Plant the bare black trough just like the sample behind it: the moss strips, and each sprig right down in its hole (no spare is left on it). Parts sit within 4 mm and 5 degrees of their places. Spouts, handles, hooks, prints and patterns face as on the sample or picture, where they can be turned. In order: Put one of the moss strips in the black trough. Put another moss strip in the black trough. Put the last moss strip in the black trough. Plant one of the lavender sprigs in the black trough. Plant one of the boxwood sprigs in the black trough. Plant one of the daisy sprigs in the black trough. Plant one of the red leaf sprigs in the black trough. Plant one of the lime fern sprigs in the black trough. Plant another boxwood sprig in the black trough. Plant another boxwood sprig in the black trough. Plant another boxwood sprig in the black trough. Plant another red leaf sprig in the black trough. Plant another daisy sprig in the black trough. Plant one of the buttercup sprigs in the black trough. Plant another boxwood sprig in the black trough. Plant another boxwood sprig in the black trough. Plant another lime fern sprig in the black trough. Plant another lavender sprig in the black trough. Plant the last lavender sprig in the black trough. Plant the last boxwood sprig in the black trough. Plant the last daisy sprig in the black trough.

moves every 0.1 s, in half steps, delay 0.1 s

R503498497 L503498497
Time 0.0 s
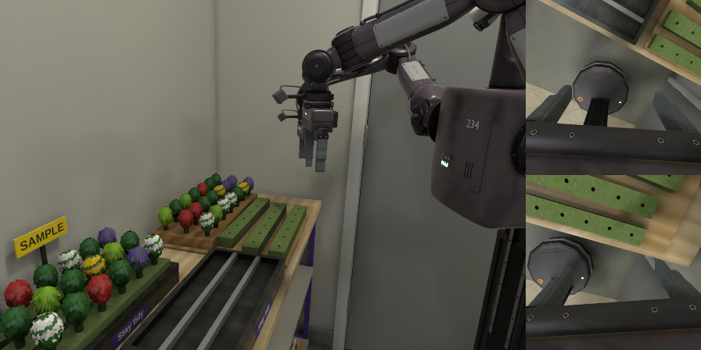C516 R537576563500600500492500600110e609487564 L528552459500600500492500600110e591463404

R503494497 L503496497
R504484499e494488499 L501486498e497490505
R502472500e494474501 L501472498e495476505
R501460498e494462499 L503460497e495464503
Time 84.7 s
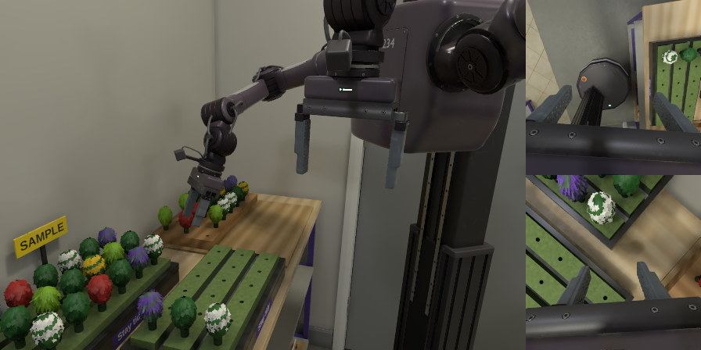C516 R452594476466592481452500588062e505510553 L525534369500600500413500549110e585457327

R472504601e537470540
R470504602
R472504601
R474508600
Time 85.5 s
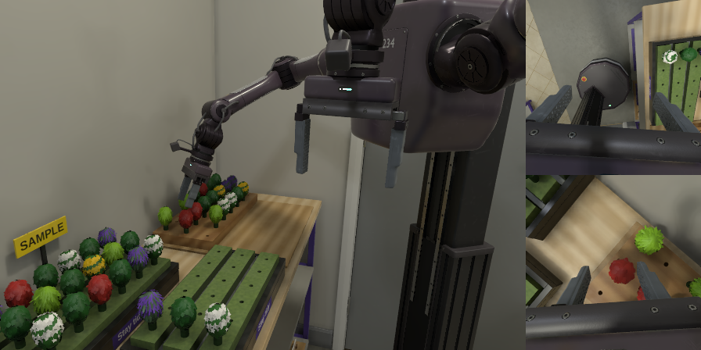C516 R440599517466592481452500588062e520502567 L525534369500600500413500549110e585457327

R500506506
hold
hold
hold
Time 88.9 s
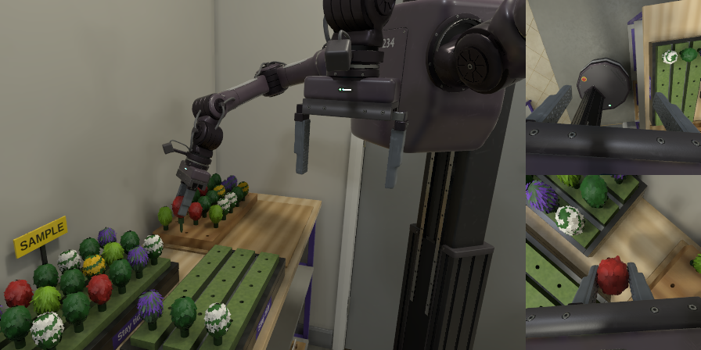C516 R444593481466592482452500588036e507507556 L525534369500600500413500549110e585457327

R515500399
R513500400
R513500400500502500500
R513500400e461518414
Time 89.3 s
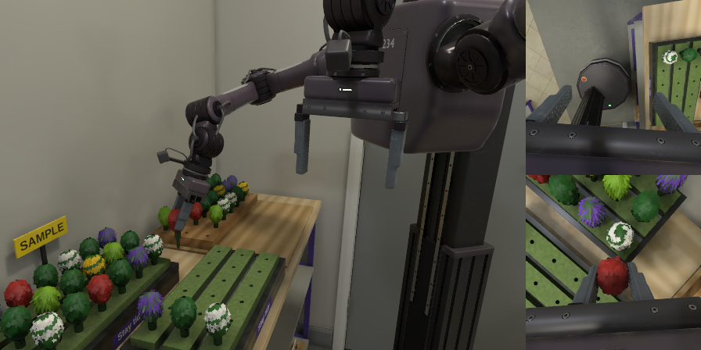C516 R446593461466592481452500588036e497513542 L525534369500600500413500549110e585457327

R513500400e465512413
R514500402
R514500402
R514500402
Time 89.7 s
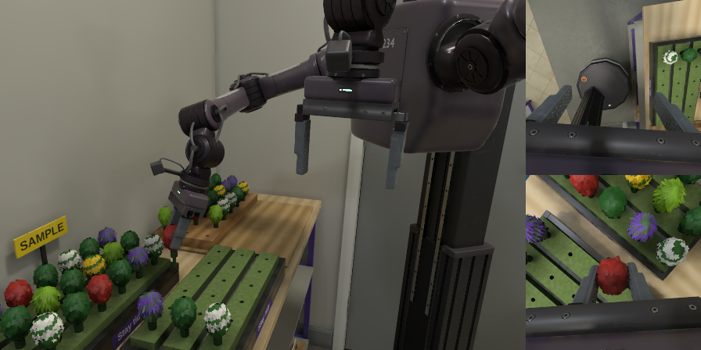C516 R449593435466592482453500588036e489516523 L525534369500600500413500549110e585457327

R515504404
R512510419e496504417
R510518444
R506516468
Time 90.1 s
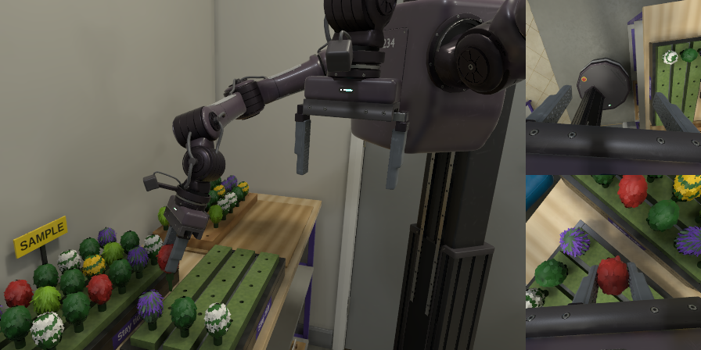C516 R451596416466592482453499588036e487519503 L525534368500600500413500549110e585457327

R504508492
hold
R501498504
hold
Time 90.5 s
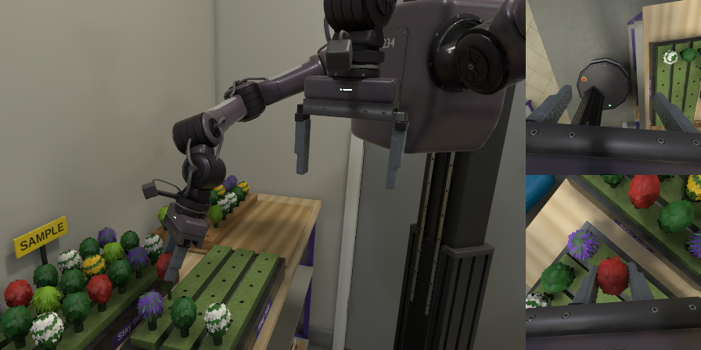C516 R451597413466592482452500588036e487520499 L525534369500600500413500549110e585457327

R503504501
R501512502
R501520502
R501524504
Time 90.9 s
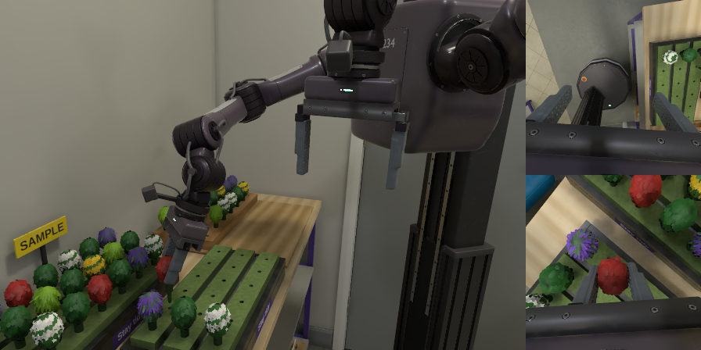C516 R451599413466592482453500588036e488520499 L525534368500600500413500549110e585457327

R501524504
R501524504
R503524501
R503526501
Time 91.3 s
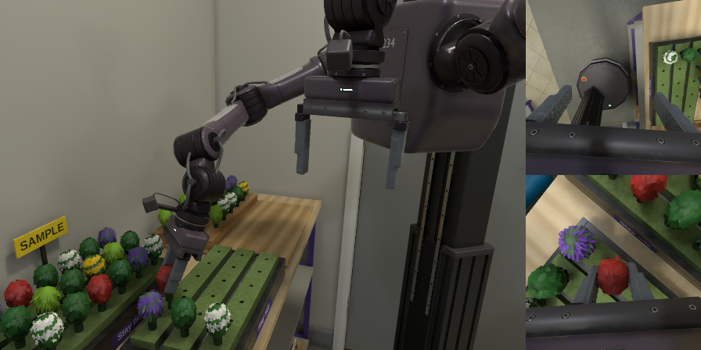C516 R451605413466592482453500588036e489522498 L525534369500600500413500549110e585457327

R503524501
R503520501
R503516501
hold
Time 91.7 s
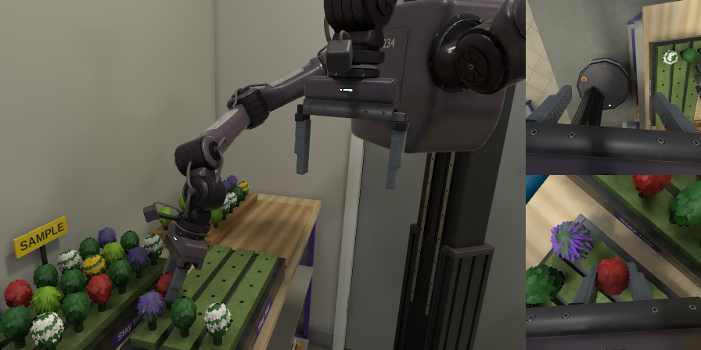C516 R451609413466592482453499588036e490524497 L525534369500600500413500549110e585457327

R503506503
hold
hold
R501498502500500500500
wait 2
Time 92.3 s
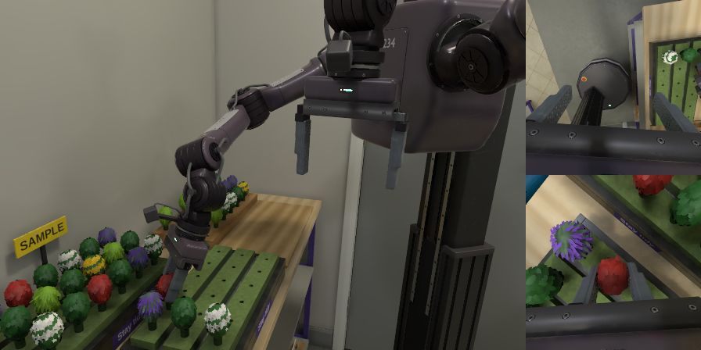C516 R451609413465592482452499588036e490524497 L525534368500600500413500549110e585457327

hold
R501500502498500501526
hold
hold
R503500501500500500500
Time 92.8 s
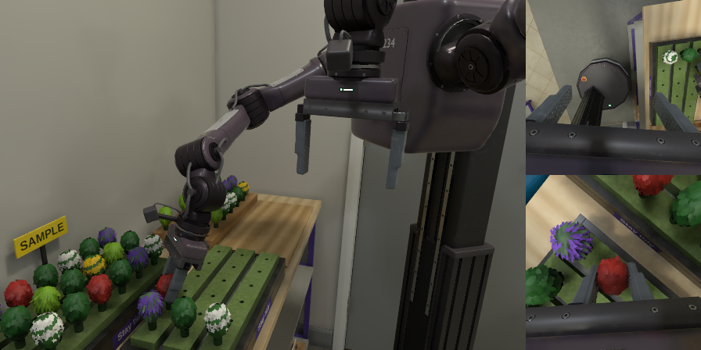C516 R451609413465592482453499588036e490524498 L525534369500600500413500549110e585457327

hold
hold
hold
hold
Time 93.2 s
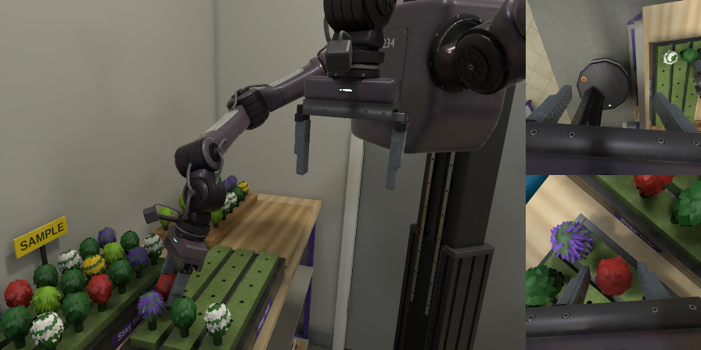C516 R451609413465592482452499588062e490524497 L525534368500600500413500549110e585457327

R501496504
R501480504
R501456504499500498500
R502430506
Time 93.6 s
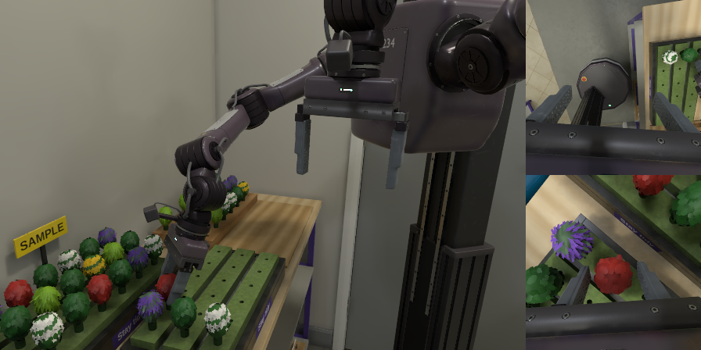C516 R451608413465592482452499588062e489524498 L525534369500600500413500549110e585457327

R504410511
R505418538e487468534
R506444572e491474565
R508472595
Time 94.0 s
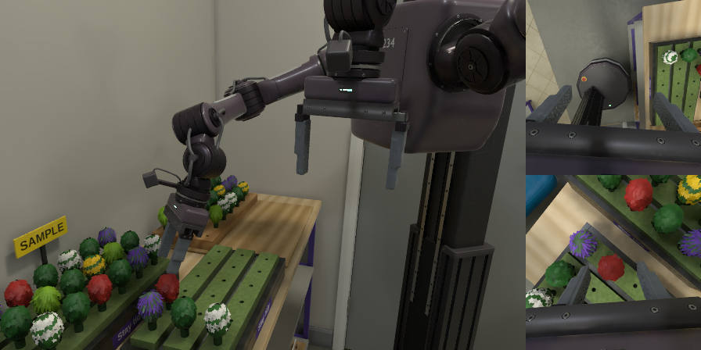C516 R452591416466592482452500588062e487518503 L525534368500600500413500549110e585457327

R510492605
R510504607
R511508604
R511508602
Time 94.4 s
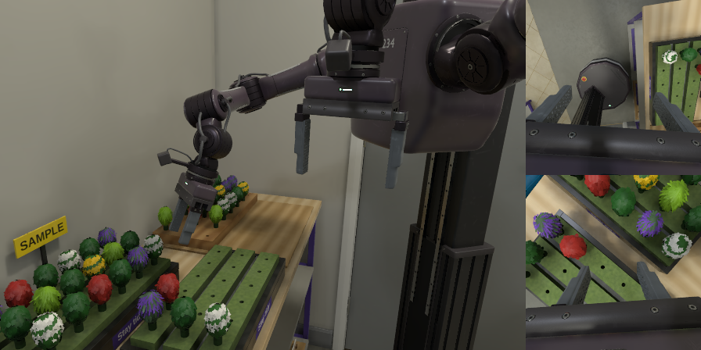C516 R453588438466592482452500588062e490517524 L525534369500600500413500549110e585457327

R511510602e540482590
R509510603e544474588
R511510604
R511510604
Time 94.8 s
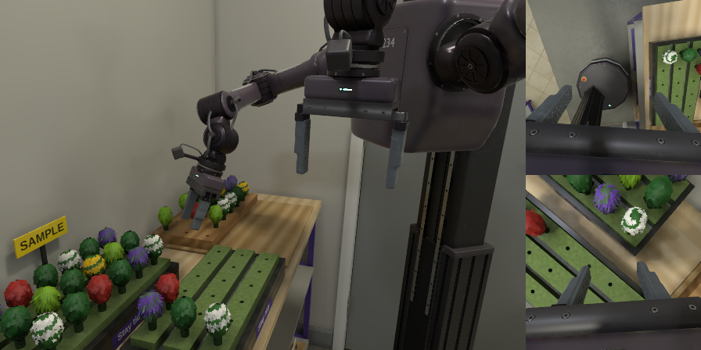C516 R455590461466592482452500588062e499513545 L525534369500600500413500549110e585457327

R509510603
R509510603
R511508602
R510508600
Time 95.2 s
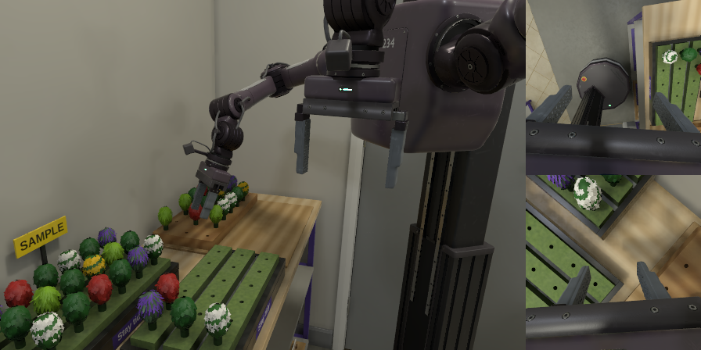C516 R457592481466592482453500588062e513507561 L525534369500600500413500549110e585457327

R511510602
R511510602
R511508602
R510510600
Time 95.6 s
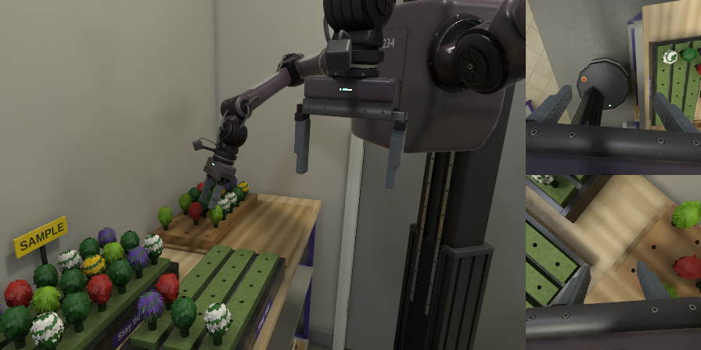C516 R459595506466592482452500588062e527498571 L525534369500600500413500549110e585457327

R509514599
R509520580
R507526555
R504520528
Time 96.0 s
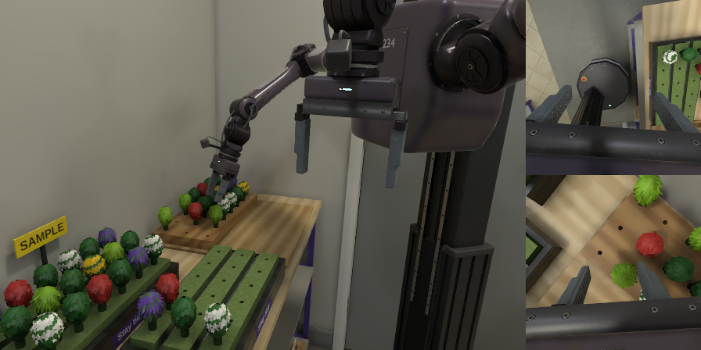C516 R461598527466592481452500588062e536491575 L525534369500600500413500549110e585457327

R503506509
hold
hold
hold
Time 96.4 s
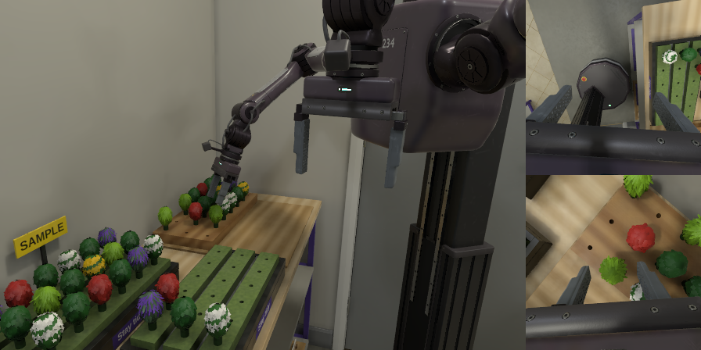C516 R461601531466592482452500588062e536491575 L524534369500600500413500549110e585457327

R502498499500498500500
R501504497
R501524496
R503542497
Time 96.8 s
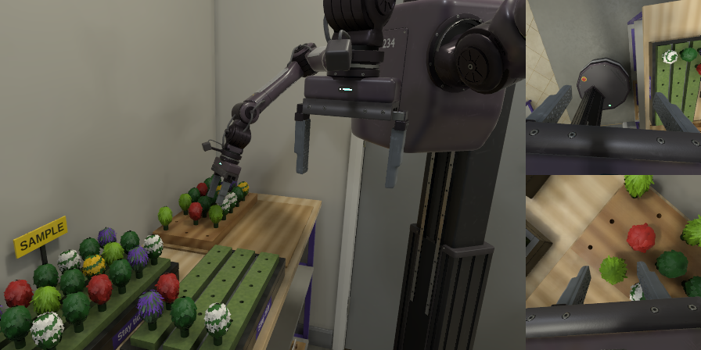C516 R461601531467592481452500588062e536491575 L525534369500600500413500549110e585457327

R501550497
R502552499
R504544499
R504530499
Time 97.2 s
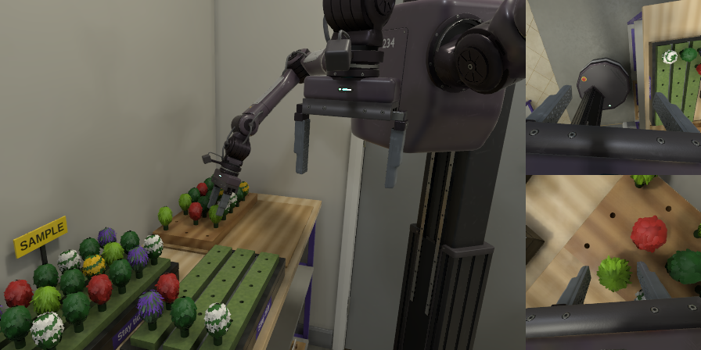C516 R461612530467592481452501588062e532497573 L525534369500600500413500549110e585457327

R502514499
R502502499
hold
hold
R502498499500500500472
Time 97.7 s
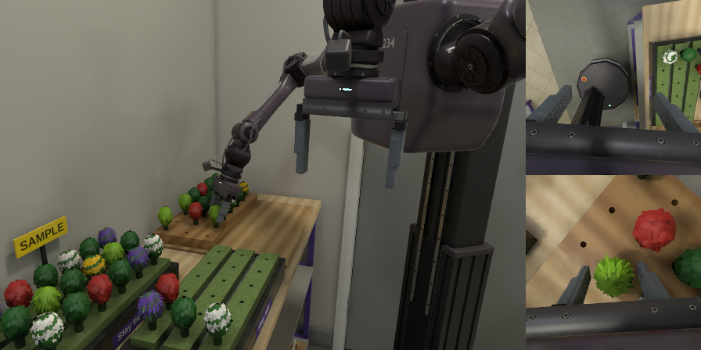C516 R461617530467592481452500588062e530499572 L525534369500600500413500549110e585457327

hold
hold
hold
hold
hold
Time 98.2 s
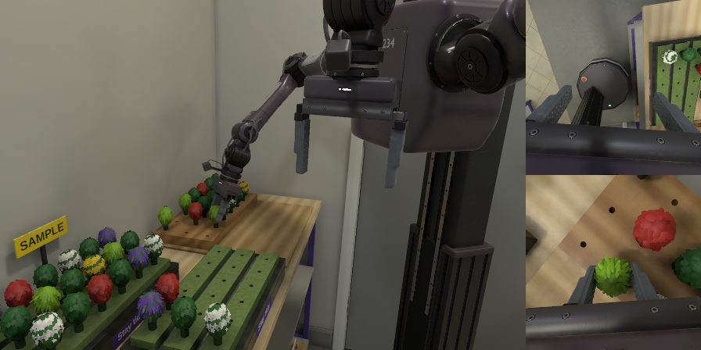C516 R461617530467592481452500588042e530499572 L525534369500600500413500549110e585457327

R502490499500500500492
R502464499
R501438497
R504418486
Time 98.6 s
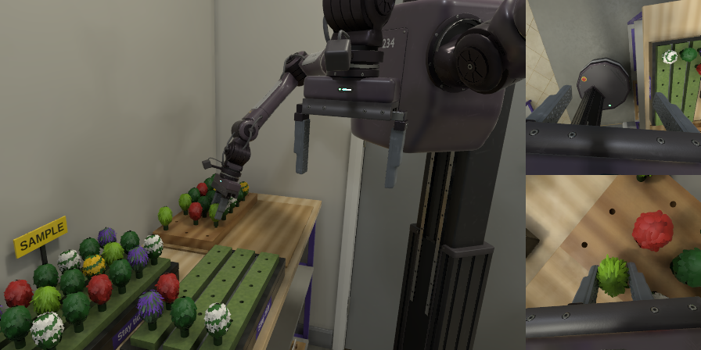C516 R461613530467592481452501588036e531497573 L524534369500600500413500549110e585457327

R505418466
R504442435500500500507
R505470407
R506486396
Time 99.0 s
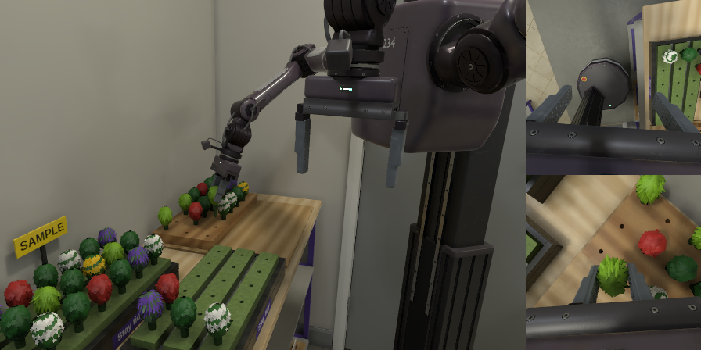C516 R462598523467592481452500588036e535492574 L525534369500600500413500549110e585457327

R506494396
R506496396e441538470
R507496395
R507494395
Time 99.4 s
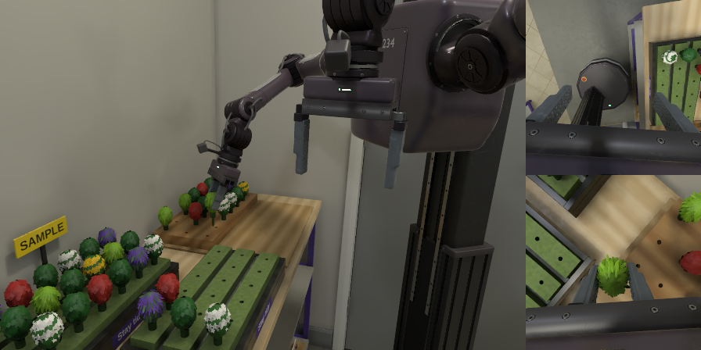C516 R463596500467593481452501588036e525500570 L524534369500600500413500549110e585457327

R509498395500502500500
R507496395
R506496396
R506496398
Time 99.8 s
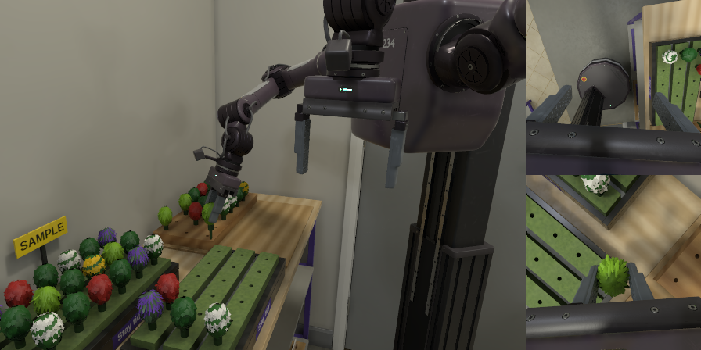C516 R464595477467592482453500588036e510510558 L525534369500600500413500549110e585457327

R508496397e440532415
R508496397e444526407
R508496397
R506496398
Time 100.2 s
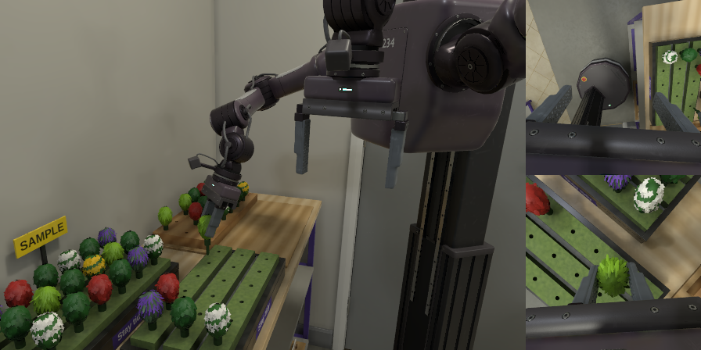C516 R465595454467592482453500588036e497518540 L525534369500600500413500549110e585457327

R506494398
R506494398
R508496397e480508395
R507500400e489504396
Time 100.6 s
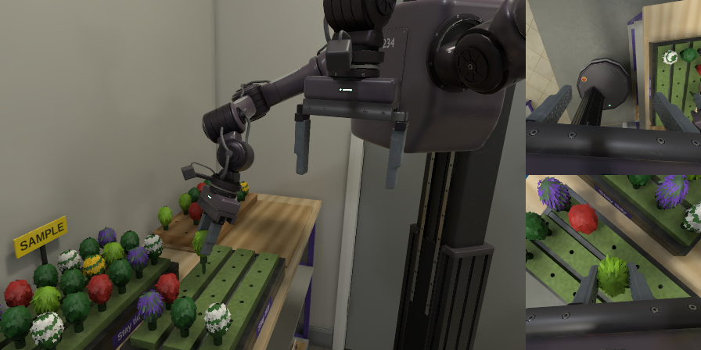C516 R466594431467592482453500588036e490523518 L525534369500600500413500549110e585457327

R507504411e497504408
R506512432e503506431
R505518460e506506458
R503512484
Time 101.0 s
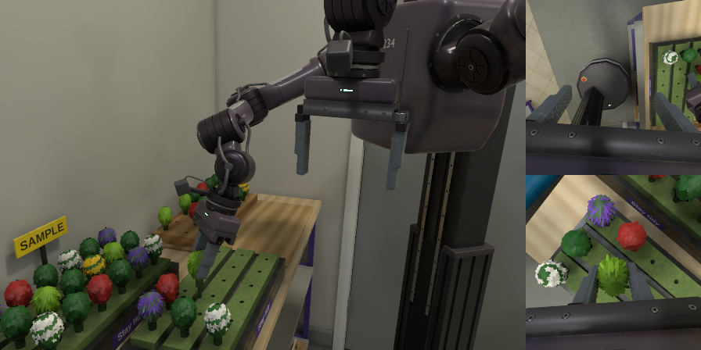C516 R467595412467592482453500588036e489524498 L525534368500600500413500549110e585457327

R502502499
hold
hold
hold
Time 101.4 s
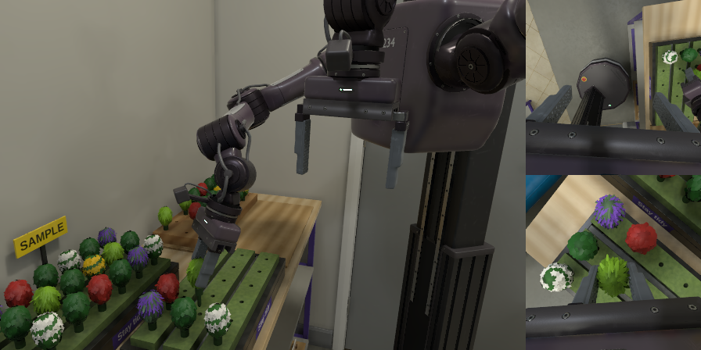C516 R467598409466592482453500588036e490524496 L525534369500600500413500549110e585457327

hold
R501498504
hold
hold
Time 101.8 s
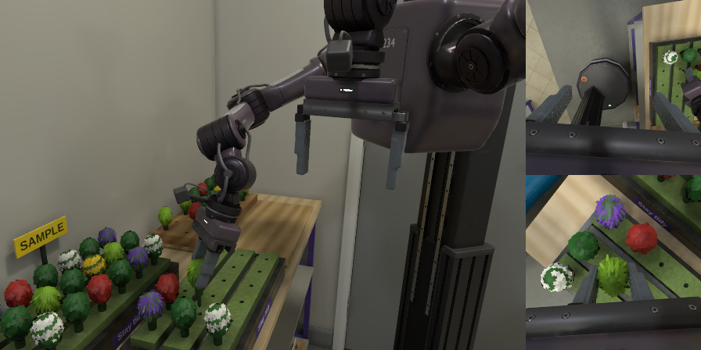C516 R467598408467592482452500588036e490524496 L525534368500600500413500549110e585457327

hold
hold
R503508501
R503518501
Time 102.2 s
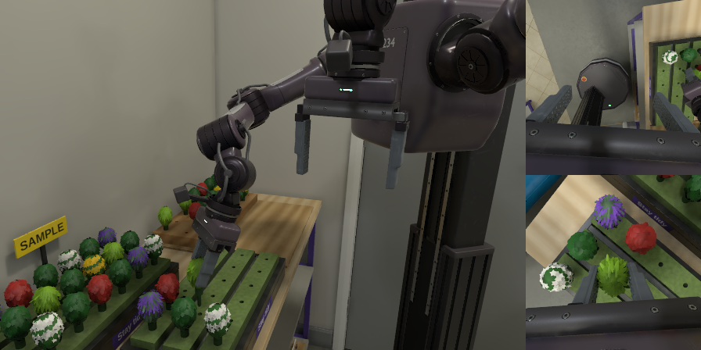C516 R467598409466592482453500588036e490524496 L525534369500600500413500549110e585457327

R501522504
R501522504
R501524504
R501524502
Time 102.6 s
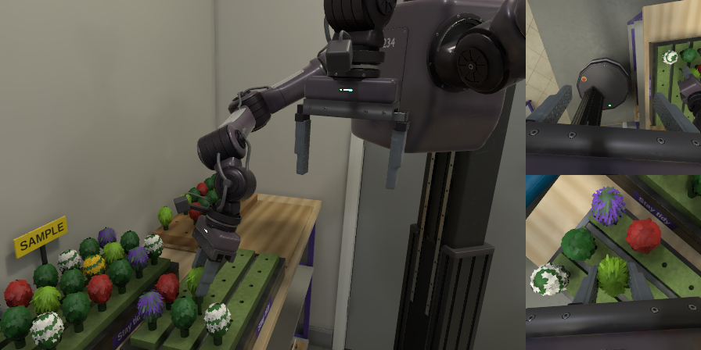C516 R467603409467592482453500588036e491526496 L525534369500600500413500549110e585457327

R501524502
R501526502
R501524502
R503520503
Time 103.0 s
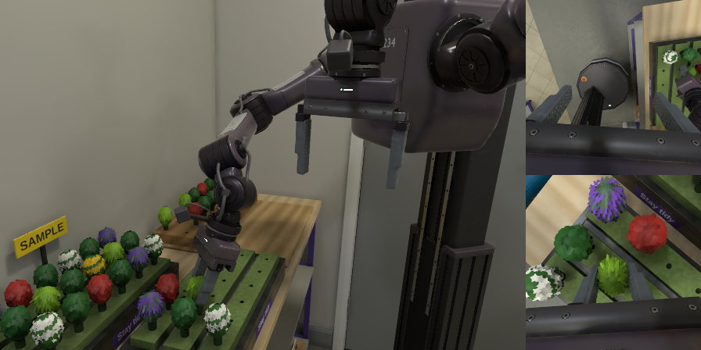C516 R467608409466592482453500588036e492528496 L525534369500600500413500549110e585457327

R503512503
hold
hold
R501498502500500500500
hold
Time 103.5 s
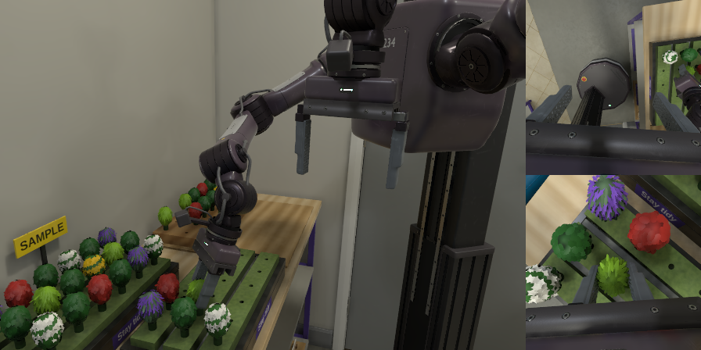C516 R467609408466592481453500588036e492528496 L525534369500600500413500549110e585457327

hold
hold
hold
R501498504500500500526
hold
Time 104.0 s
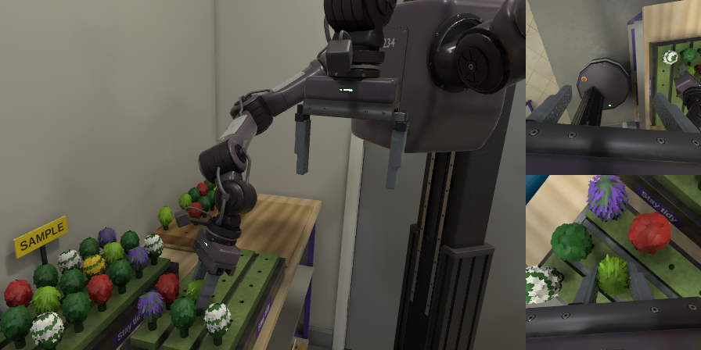C516 R467609408466592482452500588036e492528496 L525534368500600500413500549110e585457327

hold
hold
hold
hold
hold
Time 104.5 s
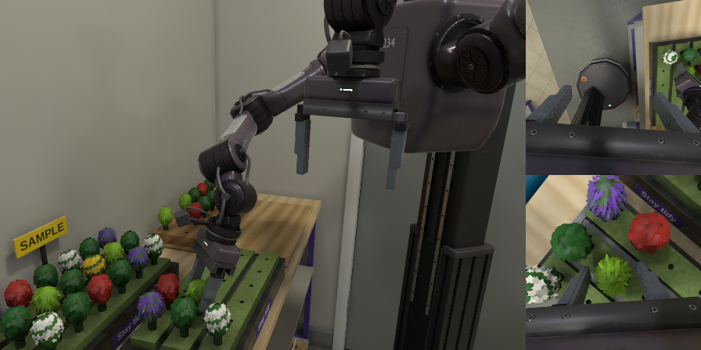C516 R467609408466592482452500588062e492528496 L525534369500600500413500549110e585457327

hold
R503494501
R503470501
R501444504
R501420510
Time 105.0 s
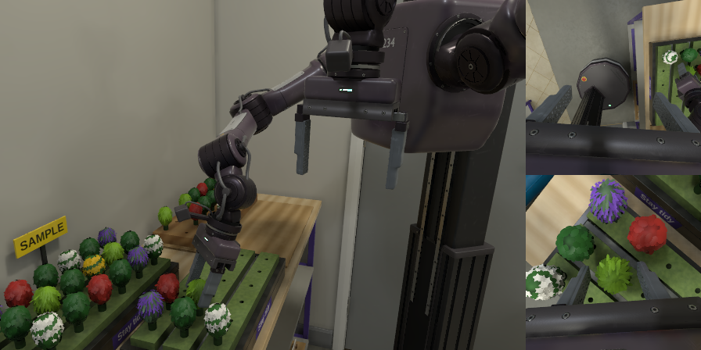C516 R467606408466592482452500588062e492528496 L525534368500600500413500549110e585457327

R499410522e483470512
R496428554e485472541
R490456586e486468575
R488480604e492466592
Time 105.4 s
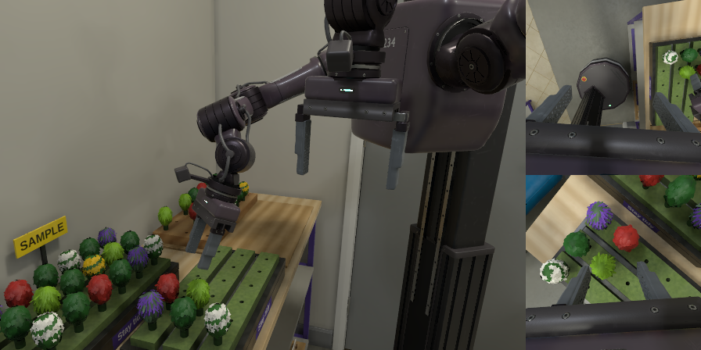C516 R466589416466592481452500588062e489523502 L525534368500600500413500549110e585457327

R488496608e505476598
R489504608
R489506606
R488508604
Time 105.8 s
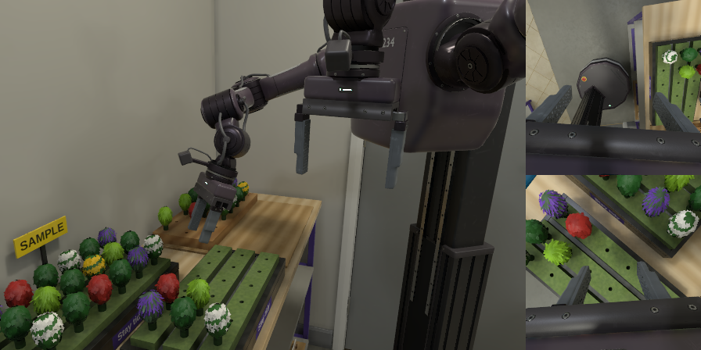C516 R463588440466592481452500588062e490517524 L525534369500600500413500549110e585457327

R488508604
R489508606
R489508606
R489508606
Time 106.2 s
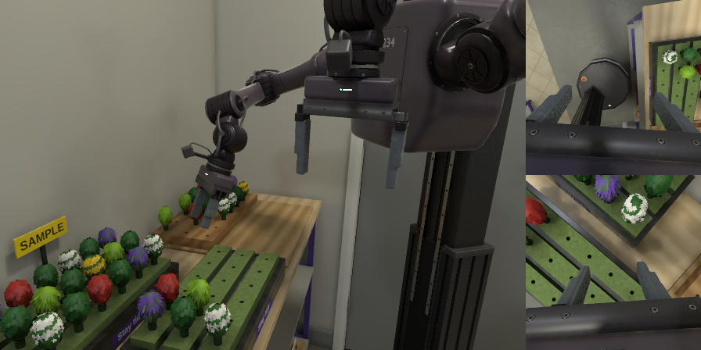C516 R460590463466592482452500588062e500514545 L525534369500600500413500549110e585457327

R488508604
R490508603
R488508604
R488506604
